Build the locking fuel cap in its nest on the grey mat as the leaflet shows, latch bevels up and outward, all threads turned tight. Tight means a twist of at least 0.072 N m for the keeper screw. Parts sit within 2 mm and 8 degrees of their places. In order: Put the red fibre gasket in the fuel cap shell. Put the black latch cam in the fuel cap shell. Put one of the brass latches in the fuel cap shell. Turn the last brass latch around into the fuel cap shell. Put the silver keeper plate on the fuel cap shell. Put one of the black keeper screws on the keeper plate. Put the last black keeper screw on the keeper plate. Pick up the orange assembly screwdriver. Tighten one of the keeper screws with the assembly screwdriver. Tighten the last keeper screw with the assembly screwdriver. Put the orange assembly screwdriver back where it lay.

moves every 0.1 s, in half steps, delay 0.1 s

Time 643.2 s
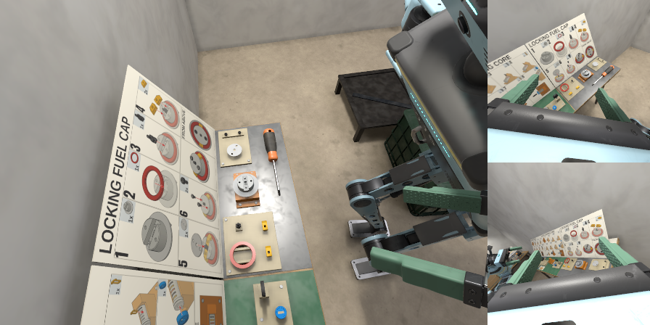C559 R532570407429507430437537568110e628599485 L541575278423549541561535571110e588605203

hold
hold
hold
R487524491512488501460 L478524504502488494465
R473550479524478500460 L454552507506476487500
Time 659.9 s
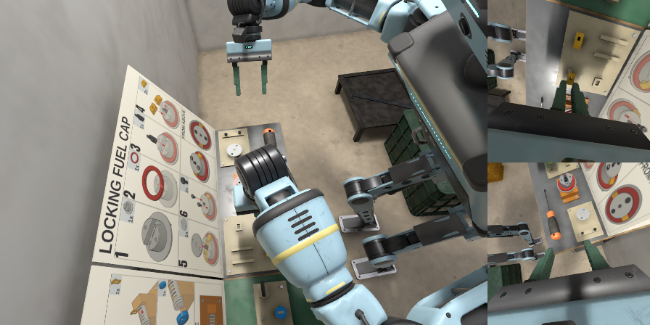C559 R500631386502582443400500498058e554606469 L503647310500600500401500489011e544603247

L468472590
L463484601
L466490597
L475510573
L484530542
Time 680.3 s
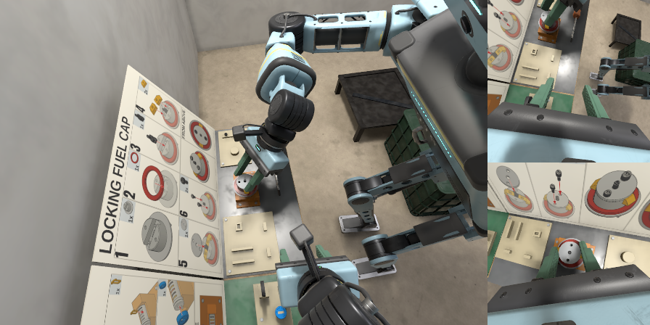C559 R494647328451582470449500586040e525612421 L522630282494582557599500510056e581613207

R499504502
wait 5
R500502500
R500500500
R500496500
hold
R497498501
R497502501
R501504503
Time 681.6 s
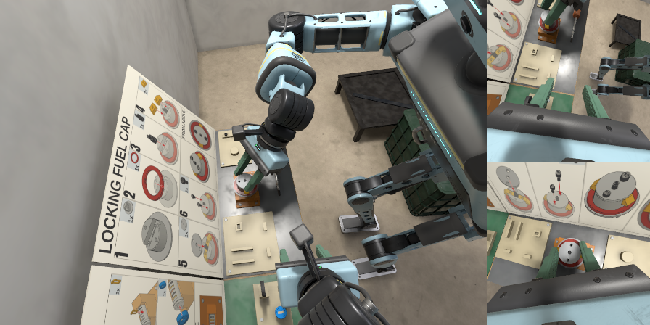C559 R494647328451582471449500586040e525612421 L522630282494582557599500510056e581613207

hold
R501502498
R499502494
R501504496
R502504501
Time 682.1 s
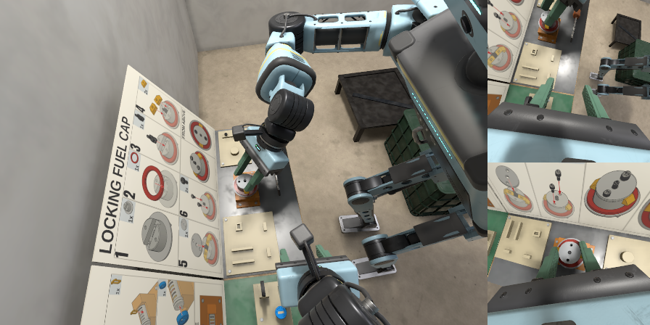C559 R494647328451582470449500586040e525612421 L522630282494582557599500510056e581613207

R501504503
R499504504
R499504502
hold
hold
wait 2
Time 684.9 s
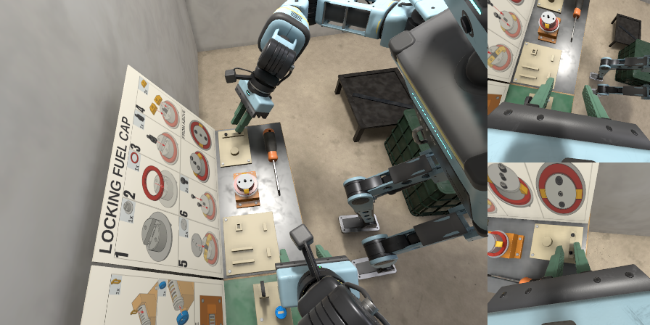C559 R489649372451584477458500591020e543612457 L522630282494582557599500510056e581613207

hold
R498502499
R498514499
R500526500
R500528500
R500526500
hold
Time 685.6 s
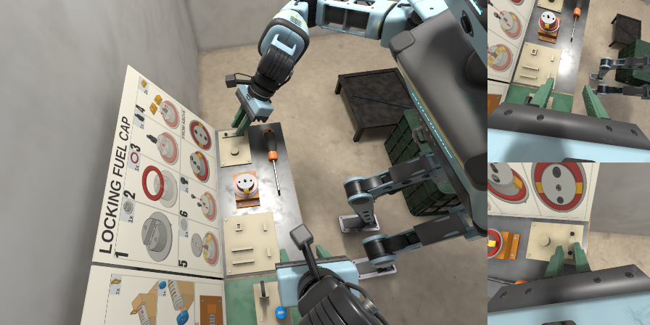C559 R489653372451584477458500591020e543614457 L522630282494582557599500510056e581613207

R500504500
hold
R501500498500500500480
hold
R500500500
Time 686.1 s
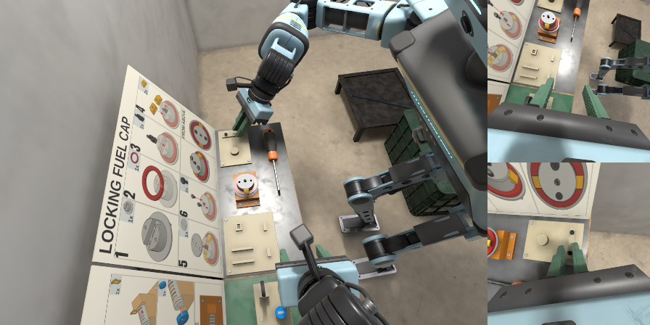C559 R489655372451584478459500591009e543615457 L522630282494582557600500510056e581613207

hold
R500490500
R500474500
R503460485
R507456457500498500500
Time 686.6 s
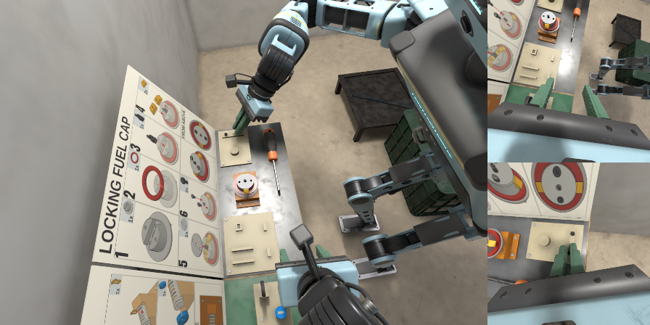C559 R489650371450584477458500591008e542613456 L522630282494582557600500510056e581613207

R511462430500496500500e458478445
R514470411500496500500e452480431
R518478401500496500500e451486419
R519480400500496500500
R517480400500496500500
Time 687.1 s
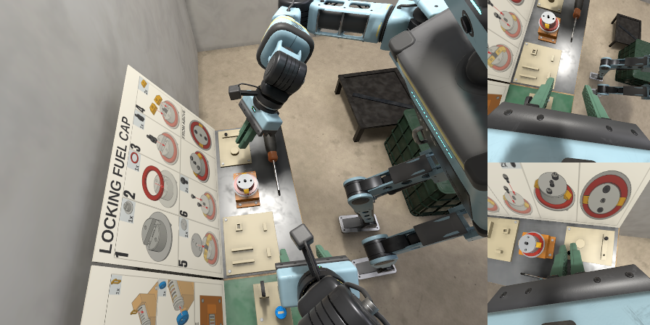C559 R494642348451584476455500589008e530609437 L522630282494582557600500510056e581613207

R518480399500494500500
R515490414
R511508440
R506516466497498501500
hold
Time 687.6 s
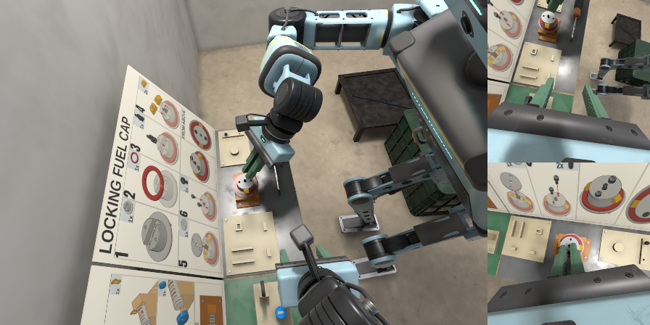C559 R498641329452584475453500588008e525608420 L522630282494582557599500510056e581613207

R501502498
hold
hold
R500502500
R497508501
R497510501
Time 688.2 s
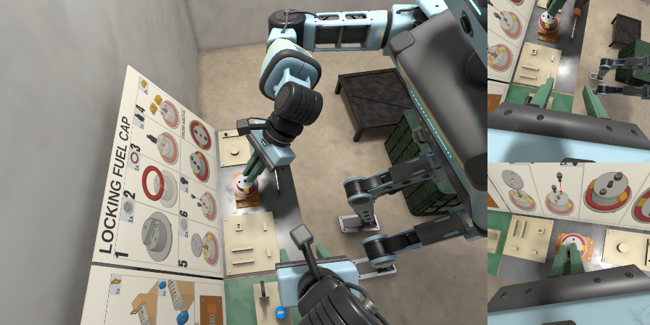C559 R498642328452584474452500588008e525609419 L522630282494582557600500510056e581613207

R499512502
R500512500e500498500
R500512500
R500510500
R502510501
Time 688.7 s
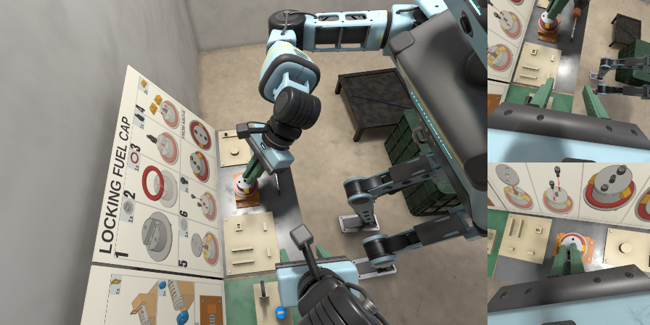C559 R497646328452584474452500588008e525610420 L522630282494582557599500510056e581613207

hold
R500502500
R500502500501502498500
hold
hold
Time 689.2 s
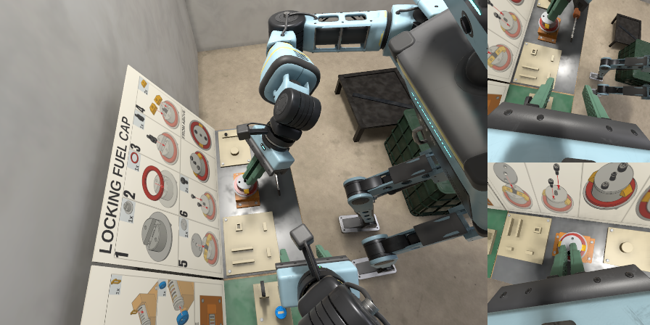C559 R497646328452584474453500588008e525610420 L522630282494582557599500510056e581613207

R500502500500500500510
R500502500500500500509
hold
hold
R500490500
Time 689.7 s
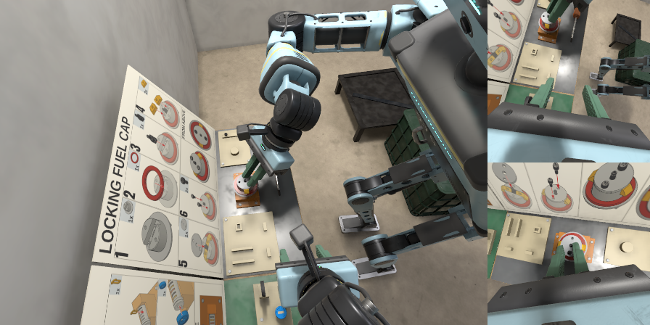C559 R497646328452584474453500588017e525611420 L522630282494582557599500510056e581613207

R500474500
R493472517
R478486550500502500500
R466502579500504500503
R463508591
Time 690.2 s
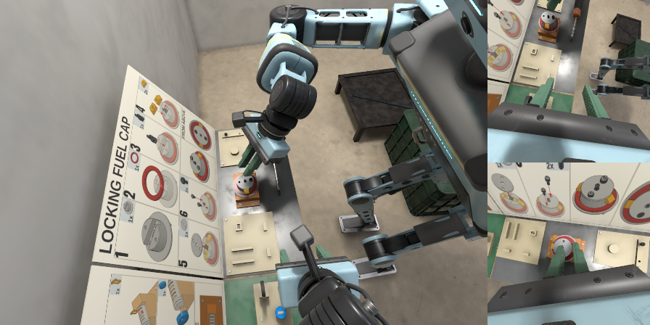C559 R494642335452584475454500589017e526609424 L522630282494582557599500510056e581613207

R463510594500504500500
R463510594e533500573
R461510594500504500500e537498573
R461510594500504500500
R468516580502504501500
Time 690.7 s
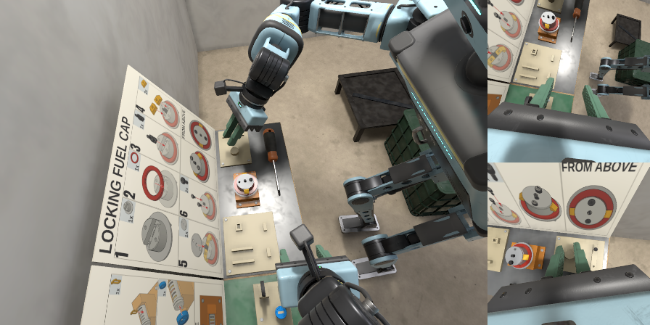C559 R483645361451584476457501590020e534610445 L522630282494582557599500510056e581613207

R478524558
R488522533500502500500
R494512513
hold
hold
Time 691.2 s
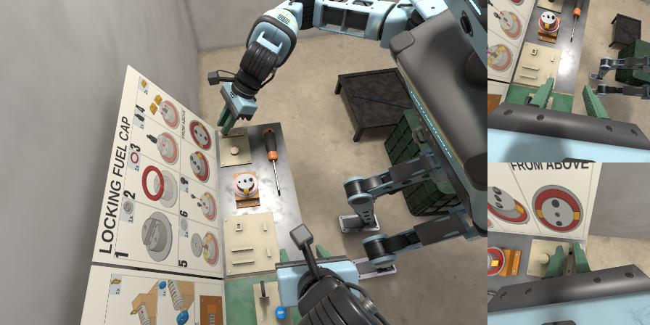C559 R479649371450584477459500591020e539612453 L522630282494582557599500510056e581613207

hold
R500514500
R501526498
R503530499
R503524499
R500516500
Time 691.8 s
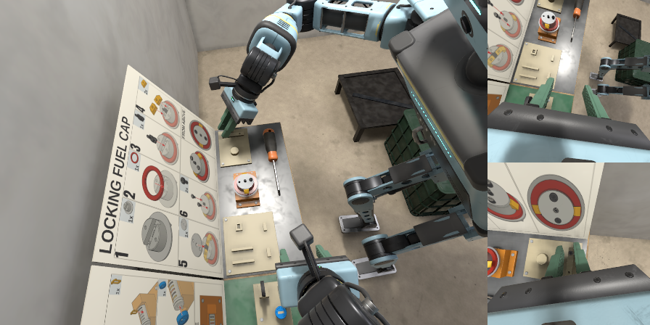C559 R479654371450584477458500591020e540615453 L522630282494582557599500510056e581613207

hold
hold
R500498500500500500480
hold
R500500500
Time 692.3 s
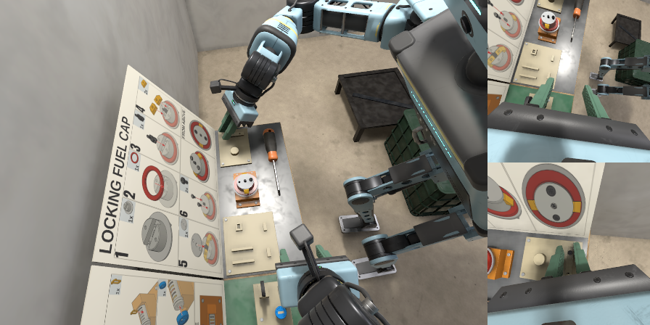C559 R479655371450584477459500591016e540615453 L522630282494582557600500510056e581613207

hold
R500498500
R500482500
R501466496
R507456471500498500500e483476482
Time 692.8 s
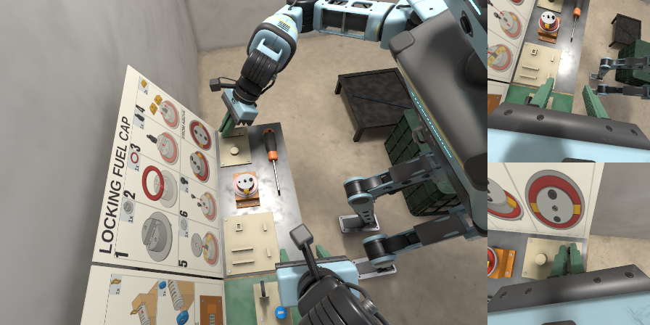C559 R479653371450584477459500591008e540615453 L522630282494582557600500510056e581613207

R514458444501494498500e471474464
R518466420501492498500
R521476405500490500500
R525478399500490500500
R524478400500490500500
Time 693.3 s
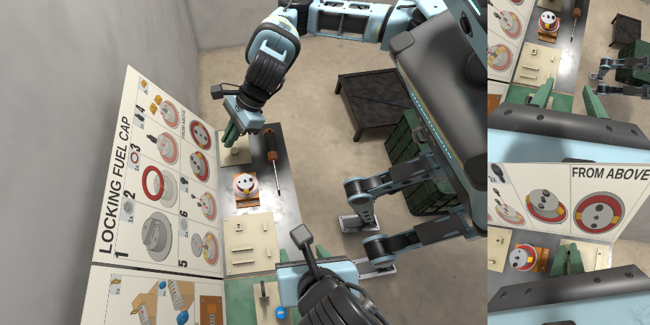C559 R484644352452584474453500588008e532610442 L522630282494582557600500510056e581613207

R524480400499490502500e471484422
R523484405499490502500
R518500427500492500500
R511516452500494500500
R505514479
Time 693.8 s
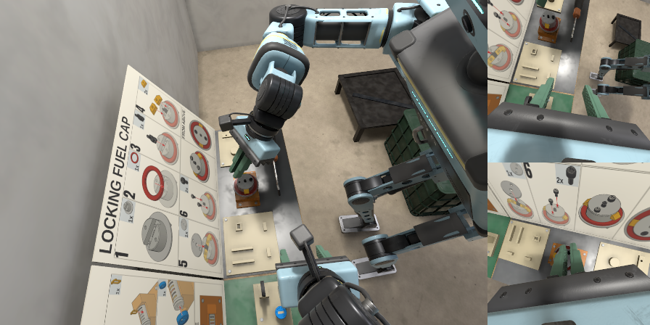C559 R490642328455584471445500584008e525608420 L522630282494582557599500510056e581613207

R502504494
hold
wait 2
R500506500
R500510500
R499512502
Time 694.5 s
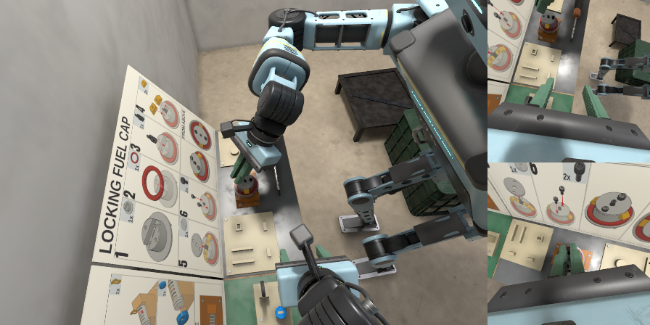C559 R491642327455584470445500583008e525609420 L522630282494582557600500510056e581613207

R499512502
R500512500
R500512500
R500510500
R500506500
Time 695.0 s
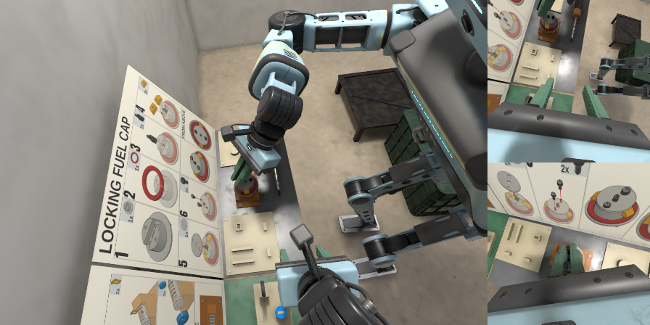C559 R490646327455584470445500583008e525611420 L522630282494582557599500510056e581613207

hold
hold
R500502500500500500510
R500502500500500500509
hold
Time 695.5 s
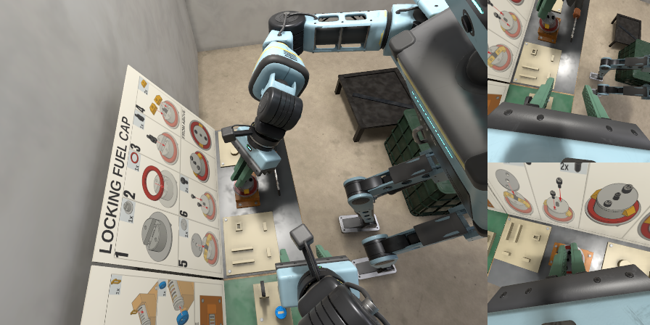C559 R490646327455584470445500583017e525611420 L522630282494582557599500510056e581613207

hold
R500496500
R500482500
R502468504502496501500
R508466517508480503500
R513472535515464506539
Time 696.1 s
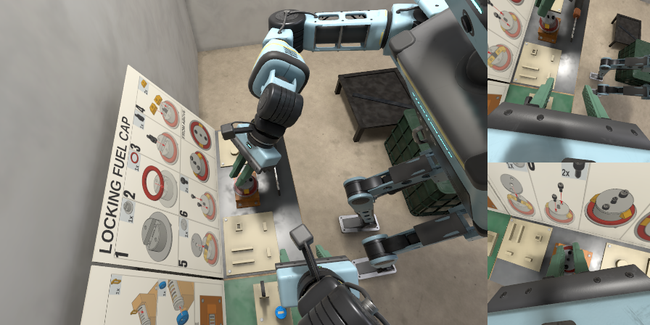C559 R491642328455584470442499582017e525608422 L522630282494582557599500510056e581613207

R513474545518454510500
R515476546518450510500 L499500509
R516478547519448508500 L496504538
R516478547519448508500e521478555 L492508569
R516480547518448510500 L489510591
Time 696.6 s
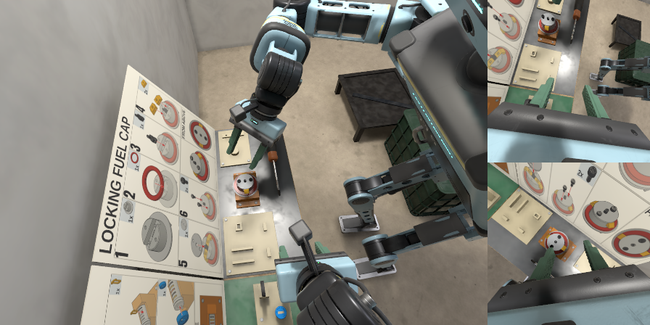C559 R495635340462586465414481547056e530603436 L521631288494582557600500510056e576614210

R516478547518450510500 L489510601
R516478547515450513500 L490510604
R514478548512448515500 L489510606
R515478546508450517500 L487508605
R515478546507450519500 L487510605
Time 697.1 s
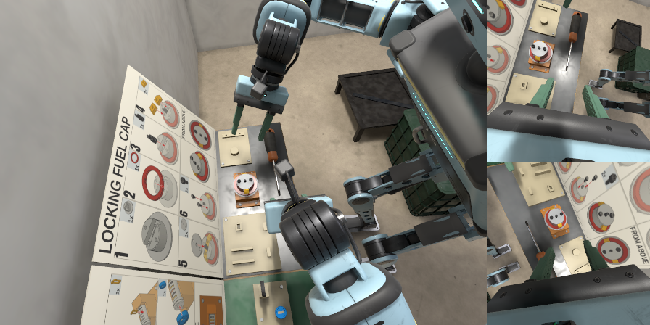C559 R498629353469586460406466500056e536601449 L517634315495582557600500510056e558616226

R516476544505448521500 L489510606e445496574
R515478546507448519500 L489510606
R516478547507450519500 L488508603
R516476544505450521500e538494540 L488510603
R516478544503448521500 L489516601
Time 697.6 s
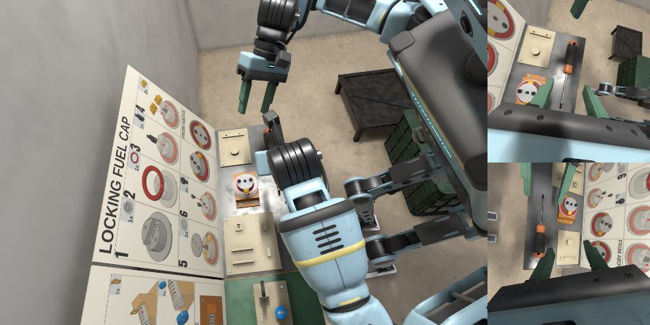C559 R502624365474583451422452460056e544602460 L514636341495582557600500510056e547616243

R517476546498448521500 L490524590
R517478546493448517500 L492540558
R519474544490448518500 L497546527
R518476541490448518500 L498530506
R519476544490448518500
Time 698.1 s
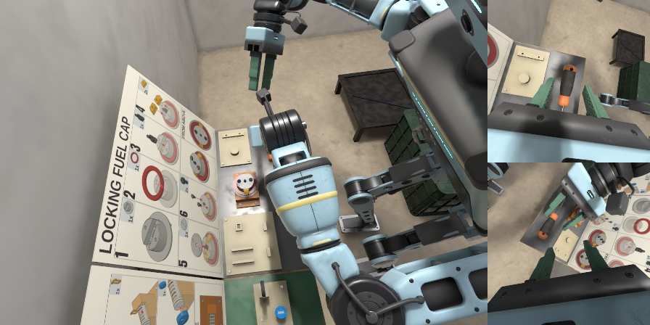C559 R507616378487576436463437432056e557604472 L511645361494582557600500510056e541619260

R520476545490448518500
R519476544490452518500
R516482537493458514500
R513486528495468511500
R507492514497482505500
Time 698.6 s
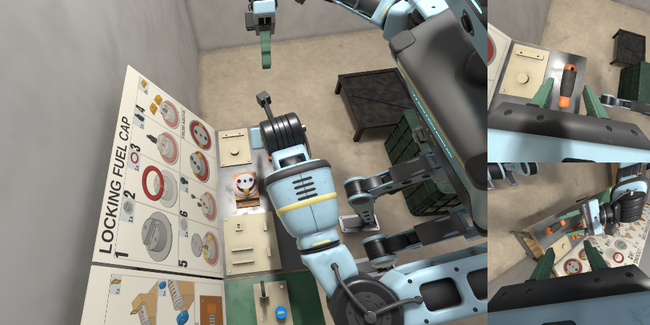C559 R511611389504570428500428430056e561606474 L511645361494582557600500510056e541619259

hold
hold
hold
L500506500
L502534501
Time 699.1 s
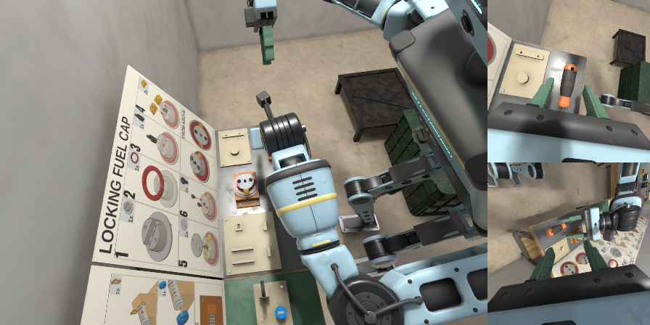C559 R512610390509569428508427432056e561606474 L511645360494582557600500510056e541619259

L501560503500498500500
L501556503
L500534500
L500516500
L500506500500500500460
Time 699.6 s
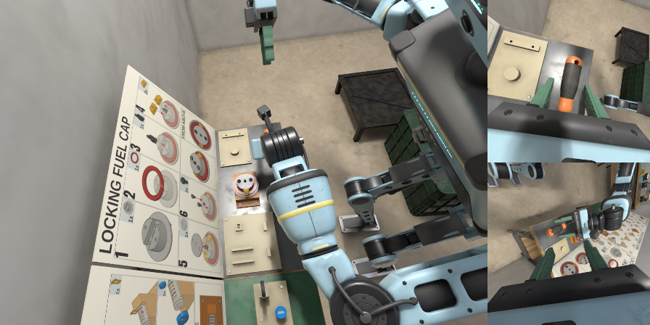C559 R512610390509569428507427432056e561606474 L511657361494582557599500511056e543625259

L500500500500500500460
L500498500500500500460
L500498500500500500465
R501500496 L500496500
R503502471 L500480500
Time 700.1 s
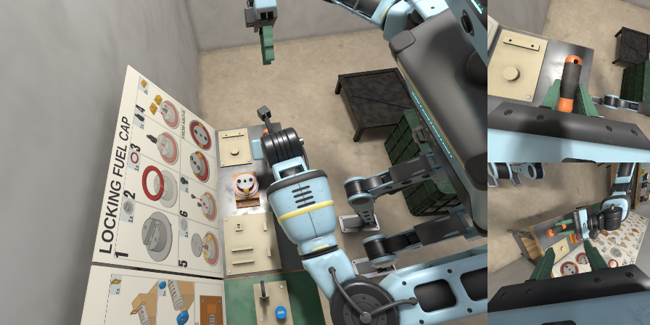C559 R512610390509569428507427432056e561606474 L511657361494582557599500511032e543625259

R504502440e472492481 L502460497503500499500
R506500420e462496474 L503444481512500501500
R508498409e451496462 L505434460521500502500
R509500405e450500459 L507436440532500502500
R507500404e449494454 L510440425541500504500
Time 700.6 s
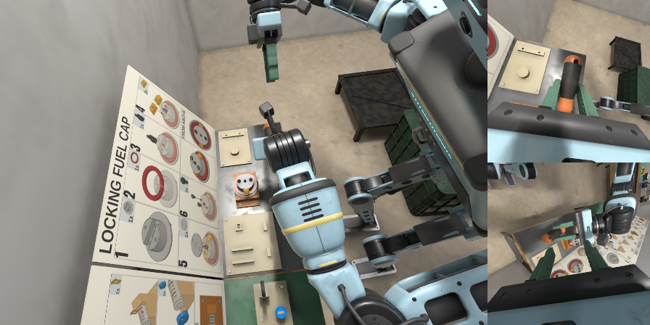C559 R514610369509569428508428431056e550605466 L513642353492572569599500511032e546624248

R507502404 L513448417544500503500
R507500404 L513446417545500504500
R508500406 L512446419545500504500
R507500411 L512446419544500503500
R507500425 L510454432537502503500
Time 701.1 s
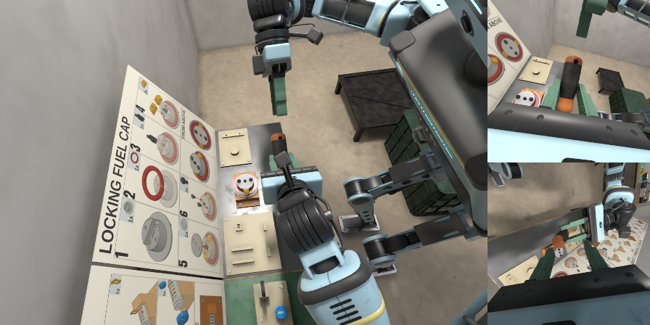C559 R517610344509569428507428431056e537604450 L517627331489538592599500511032e567636225

R506500444e477486463 L508466450528502502500
R503500471e490488483 L503482473516500501500
Re497498493 L501494491e508500491
Le501494496
hold
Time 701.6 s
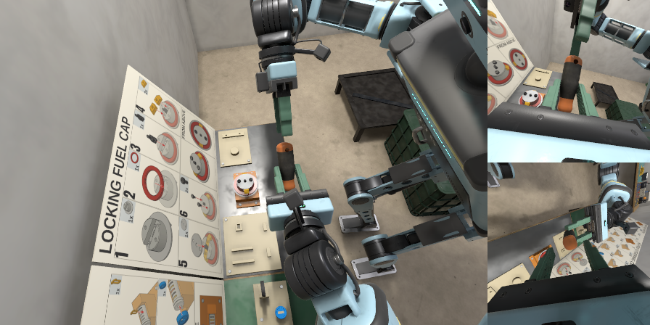C559 R518610336509569428507428431056e533602444 L518623324489526596599500511032e573639220

R499502497
R498518477
R499536458502500501500
R501546448
R504548447
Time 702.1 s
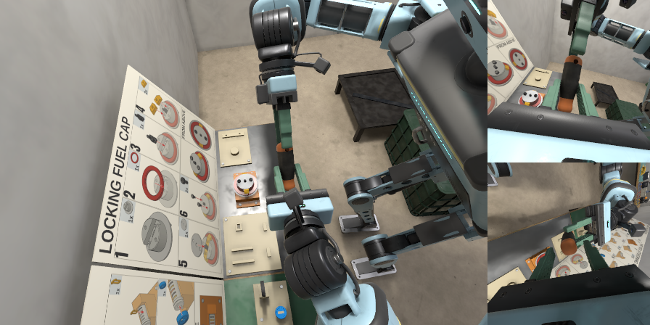C559 R518615330508569429508428431056e532603441 L518623324489526596599500511032e573638220

R504542455
R502534465
R501520481
R502508494500500500460
R500500500499500502460
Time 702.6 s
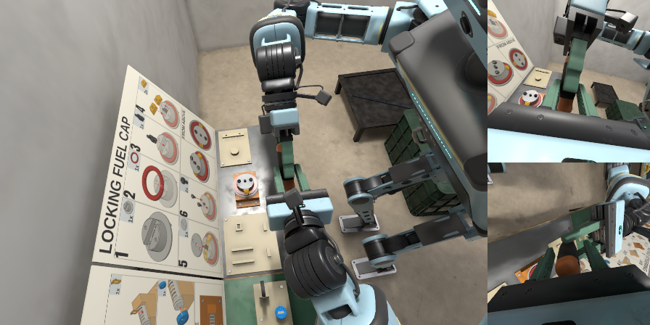C559 R519624321508570429508428431048e528608433 L518623324489526596599500511032e573638220

R500498500499500502460
R500498500500500500467
hold
hold
L500502500500500500522
hold
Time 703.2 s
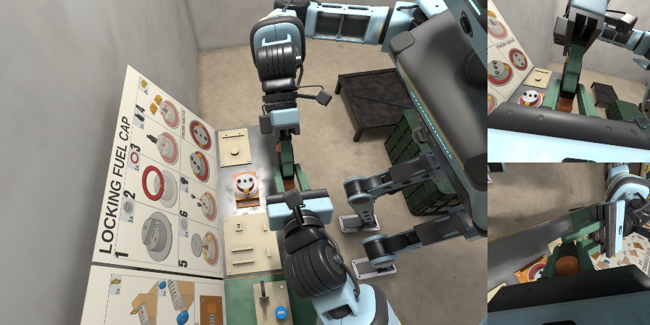C559 R519624321508569429508428431029e528608433 L518623324489526596599500511032e573638220

L500500500
hold
L501498496
L502494475
L506488451
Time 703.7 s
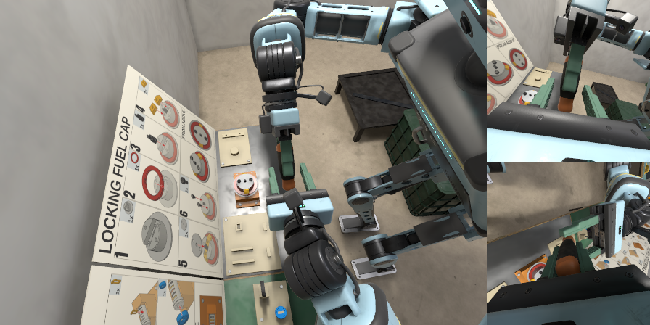C559 R519624321508569429508428431029e528608433 L518622323489526596599500511054e575638219

L510482435
R499496502502502497500 L514480430
R490474508514518483500 L519484440
R478450514527536470500 L519488457
R472442517537552463500e492410461 L513494477
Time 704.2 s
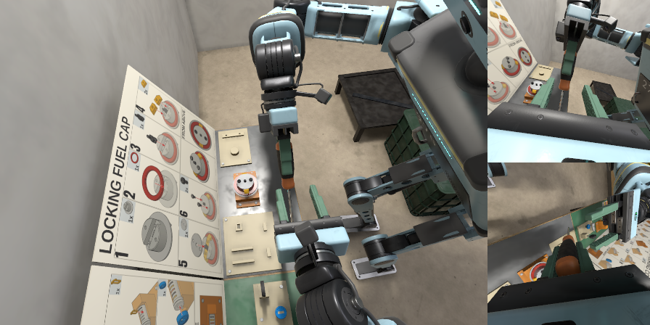C559 R518622322508572431500431428029e528605432 L521618308489526596599500511054e583635212

R466446518541562460500e497404454 Le508500496
R466454518542566463500e501412448
R467462516541568468500e505424443
R467474514541572475500e508430438
R467484514541574479500
